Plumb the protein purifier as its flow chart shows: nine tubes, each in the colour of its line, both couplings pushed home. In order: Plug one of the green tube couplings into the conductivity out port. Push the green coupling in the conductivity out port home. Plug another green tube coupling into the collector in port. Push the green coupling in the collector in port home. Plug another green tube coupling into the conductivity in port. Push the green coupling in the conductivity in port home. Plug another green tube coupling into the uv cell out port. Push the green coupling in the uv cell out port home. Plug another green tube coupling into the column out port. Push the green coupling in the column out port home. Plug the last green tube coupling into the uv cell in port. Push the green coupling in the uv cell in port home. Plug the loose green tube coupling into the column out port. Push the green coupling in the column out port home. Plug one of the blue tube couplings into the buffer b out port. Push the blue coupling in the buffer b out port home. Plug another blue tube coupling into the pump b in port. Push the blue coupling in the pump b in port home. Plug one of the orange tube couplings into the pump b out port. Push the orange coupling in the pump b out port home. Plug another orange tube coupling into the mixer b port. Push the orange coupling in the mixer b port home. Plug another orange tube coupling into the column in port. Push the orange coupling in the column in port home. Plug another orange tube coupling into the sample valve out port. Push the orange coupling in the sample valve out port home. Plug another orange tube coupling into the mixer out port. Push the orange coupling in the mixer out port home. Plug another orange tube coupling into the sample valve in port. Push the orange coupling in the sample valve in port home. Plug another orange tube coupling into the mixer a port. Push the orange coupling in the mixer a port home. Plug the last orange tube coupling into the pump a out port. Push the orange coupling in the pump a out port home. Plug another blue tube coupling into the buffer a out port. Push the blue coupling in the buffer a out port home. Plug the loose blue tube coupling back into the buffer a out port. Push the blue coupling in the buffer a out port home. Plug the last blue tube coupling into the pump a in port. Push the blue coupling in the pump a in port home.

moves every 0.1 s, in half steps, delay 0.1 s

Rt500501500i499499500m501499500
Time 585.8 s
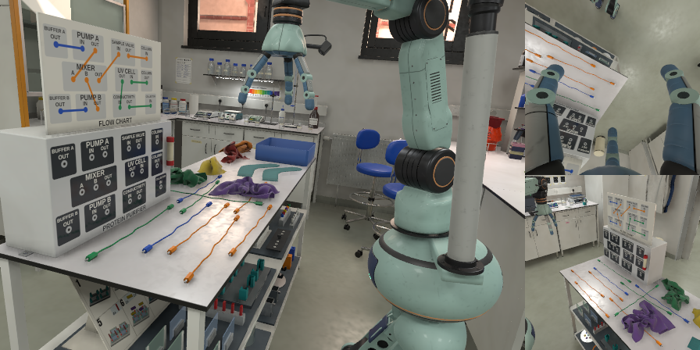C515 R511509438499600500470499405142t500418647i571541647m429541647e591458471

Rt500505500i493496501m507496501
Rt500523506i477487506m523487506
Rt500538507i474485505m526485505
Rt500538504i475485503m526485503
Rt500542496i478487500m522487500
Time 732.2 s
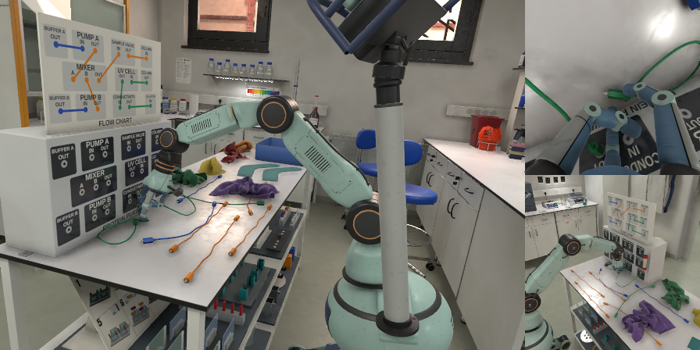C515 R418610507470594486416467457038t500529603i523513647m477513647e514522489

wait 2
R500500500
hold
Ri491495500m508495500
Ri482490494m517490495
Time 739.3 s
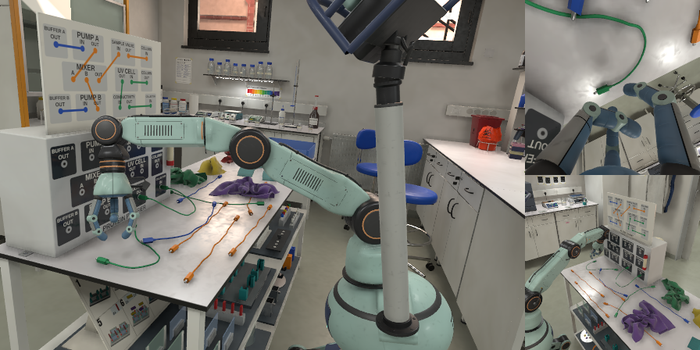C515 R417597446512595470534468412039t500529603i523513647m477513646e496543467

hold
hold
hold
hold
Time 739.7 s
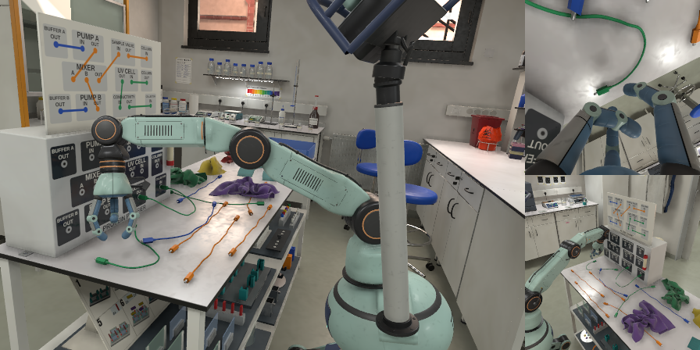C515 R417597446512595470534468412039t500529603i523513647m477513646e496543467

hold
hold
hold
R500490508506512500500
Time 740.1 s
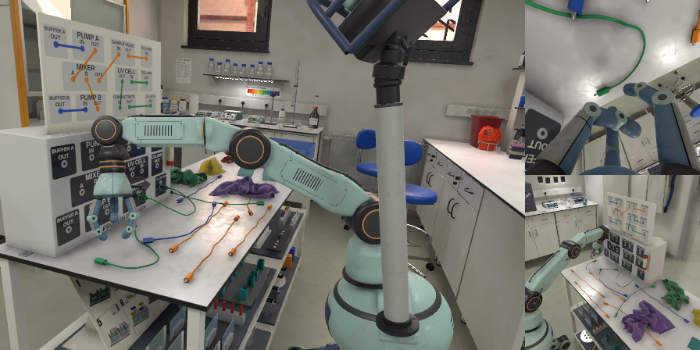C515 R417597446512595470534468412039t500528603i523513647m477513646e496543467

R498480518510524499500
R498478527517538497500
R497486531521548496500
R498490530521552496500
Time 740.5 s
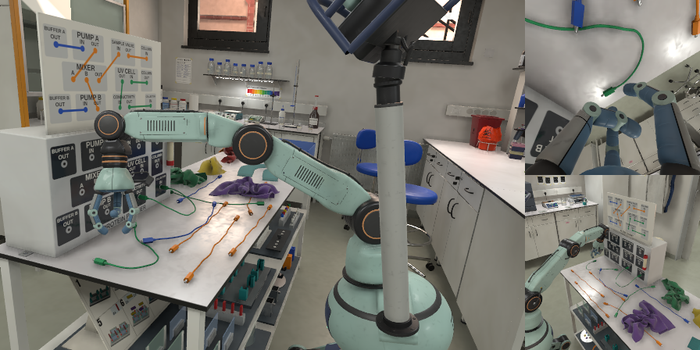C515 R417594450508596475518474405039t500529603i523513647m477513646e498539468

R498494530523554497500
R497496528523556500500
R498496527521556502500
R500496525520554503500
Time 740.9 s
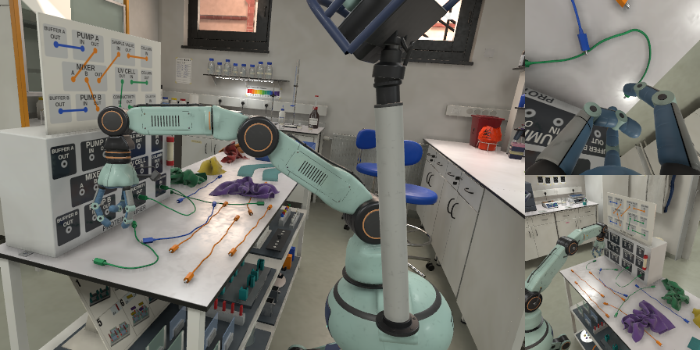C515 R416593456502599489478489403039t500528603i523513647m477513646e501534467

R500498525521556504500
R498500524520556506500
R497500523517554509500
R498500524517554511500
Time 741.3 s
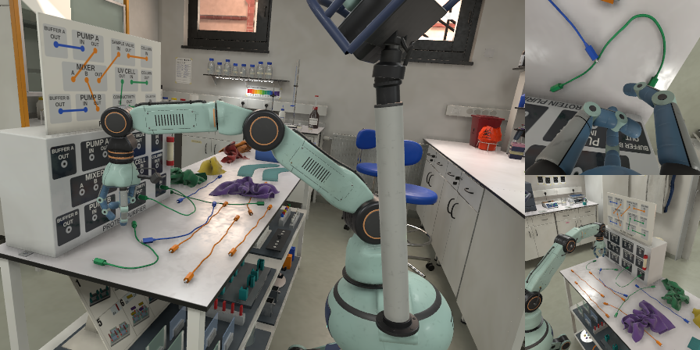C515 R416592462497600503440501420039t500529603i523513647m477513646e504530466

R498500524518554513500
R498500524517556514500
R497502523517554517500
R497502523514554520500
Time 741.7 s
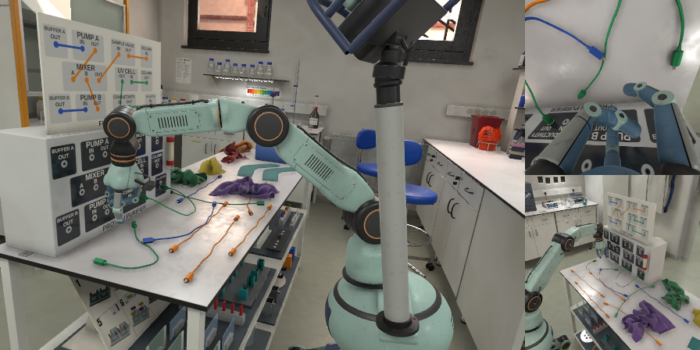C515 R415592468493598517413502451039t500529603i523513647m477513646e506527465

R498502524514554523500
R500504525513552524500
R498506524513550524500
R498506524511552528500
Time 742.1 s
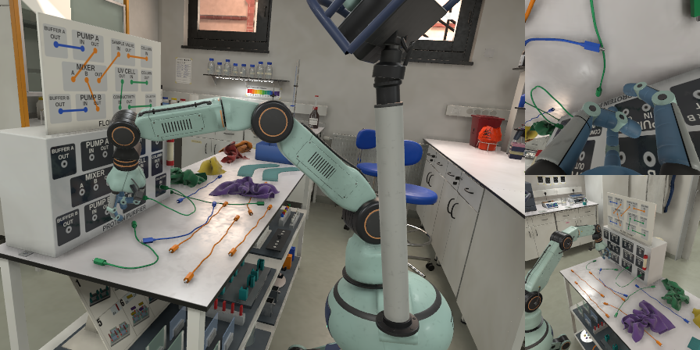C515 R415593474487594531401490489039t500529603i523513647m477513646e508524464

R498506524510550530500
R498506527510550533500
R498510527508548534500
R497512528505548537500
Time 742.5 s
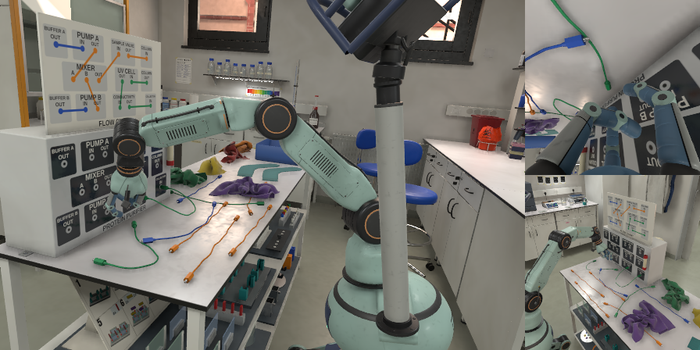C515 R414594480481588544408468524039t500529603i523513647m477513646e510523464

R498512530503546537500
R498514533503544540500
R497518531503542540500
R497526528500538537500
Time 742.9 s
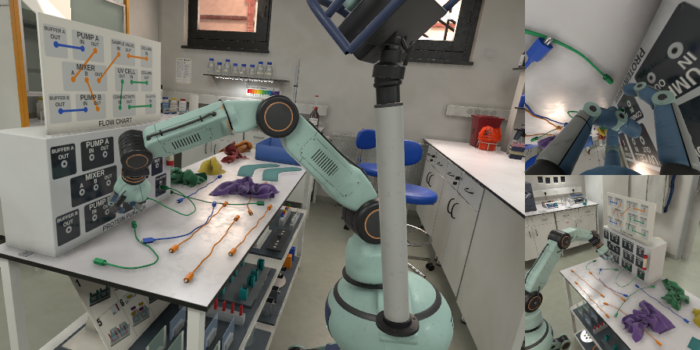C515 R413597487475580554434445551039t500528603i523513647m477513646e511521464

R497532528498534533500
R498532521498526524500
R499530513498516516500
R500520506500508508500
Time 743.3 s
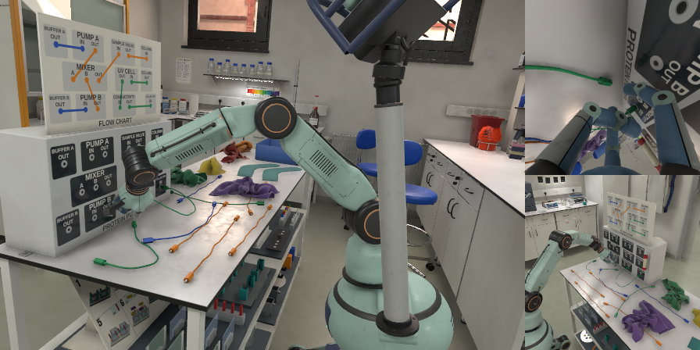C515 R412603493471574560463433565039t500529603i523513647m477513646e510523465

hold
hold
hold
R499510499500504500500
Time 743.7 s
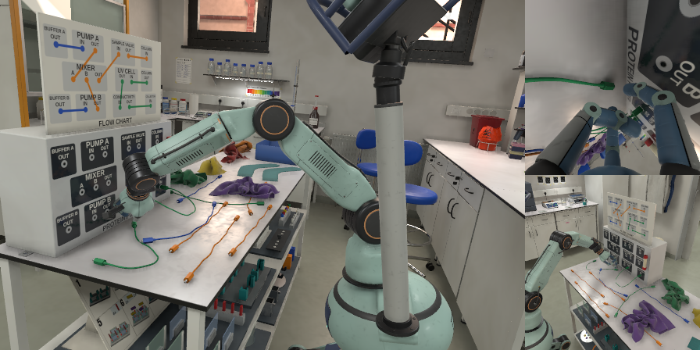C515 R412605493470573561468432566039t500529603i523513647m477513646e509524465

R499520499500508500500
R497530500500510500500
R497532500500508500500
R500528500
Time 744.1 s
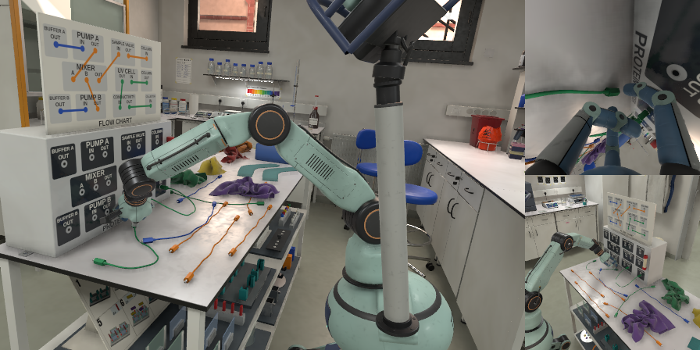C515 R412611493474573563472432568039t500529603i523513647m477513646e506528464

R501520499500502500500
hold
hold
hold
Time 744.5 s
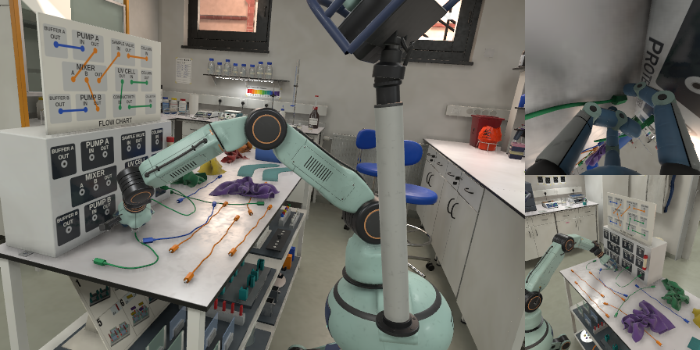C515 R412613493475573563473432568039t500529603i523513647m477513646e505529464

Ri489494501m510494502
Ri482490493m518490494
Ri480489492m519489492
Ri479487487m521488487
Ri480488486m520489486
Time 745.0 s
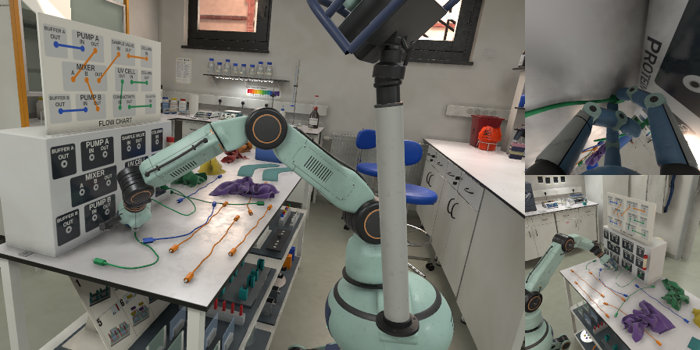C515 R412613493475573563473432568022t500528603i512507644m487507645e505529464

Ri480490486m521491486
R499506499i480492487
Ri480494488m520495488
hold
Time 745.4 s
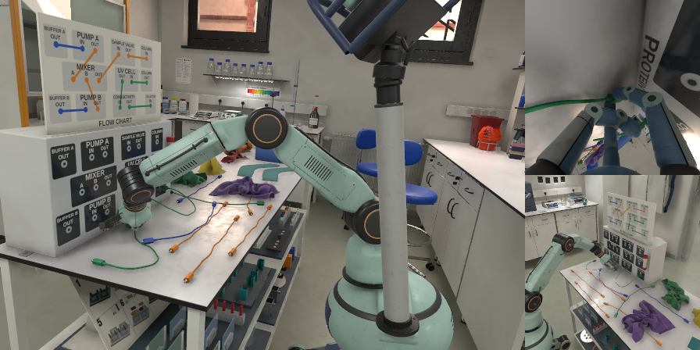C515 R412613493475573563473432568019t500528603i511502643m488502643e505529464

hold
R503482497500496500500
R507456499500490500500
R517440500499476499500
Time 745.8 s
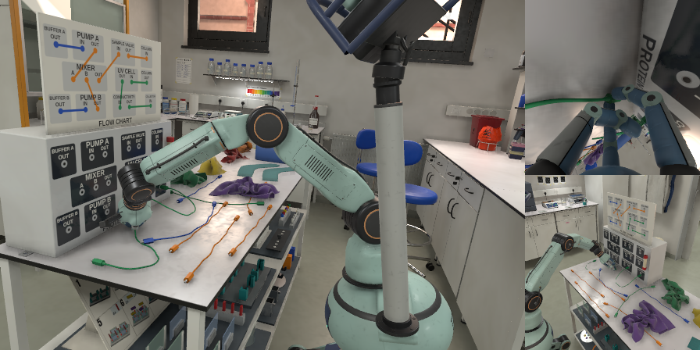C515 R412610493473573563472432567019t500529603i511500642m488501643e506528464

R527442502497460497500
R532454507496452499500
R534464512496452499500
R534472520497452497500
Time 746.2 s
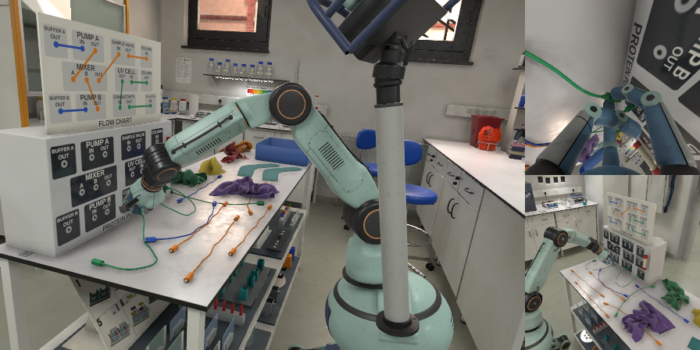C515 R418598494455574550450433555018t500528603i511499642m488500642e522511470

R531478528497452497500
R524488535496454499500
R517494537496460499500
R507500535497466497500
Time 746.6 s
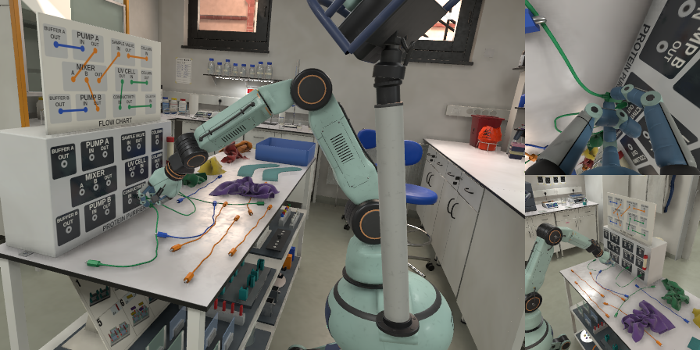C515 R423595500442576531434435536018t500529603i511499642m488500642e533503475

R497506528499474499500
R489510523499478499500
R483510517500482500500
R473510515500486500500
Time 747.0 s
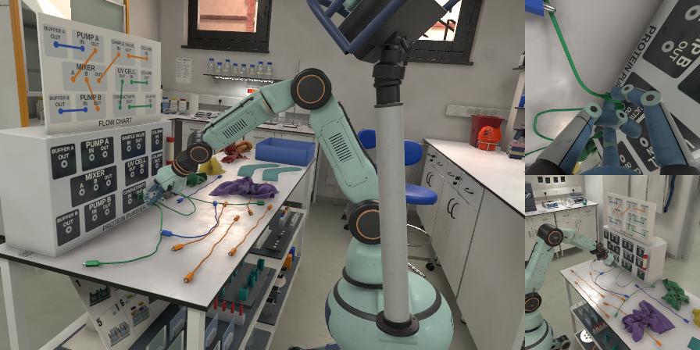C515 R422596505439576521428435526018t500529603i511499642m488500642e533504478

R465510515500490500500
R459510515
R463504511
R477502506
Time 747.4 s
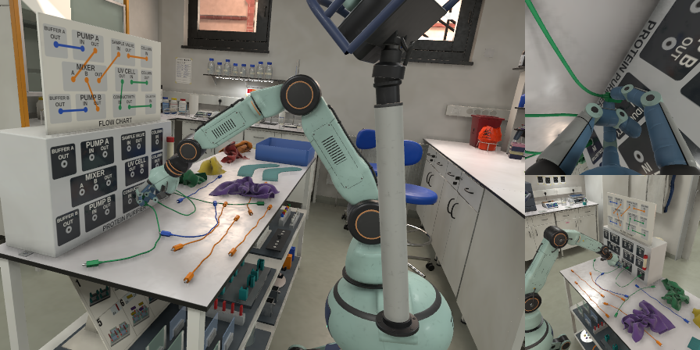C515 R414598508438576517427436522018t500528603i511499642m488500642e528508481

hold
hold
hold
R497498503499500490500
